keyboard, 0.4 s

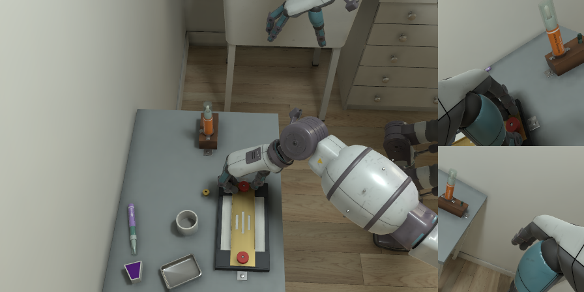R 219 877 1009, 0 100 0, -98 0 20, 119, tips 21 -14 152, 30 130 154, 6 130 155. L 65 1011 612, -1 100 1, 100 0 3, 32, tips 21 -32 153, 34 -84 155, 9 -84 154. Base. Camera 1054, 0 81 59, 100 0 0

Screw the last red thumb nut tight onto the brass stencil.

L> x13 thumb 0 -7 0 index 0 8 0 middle 0 7 0
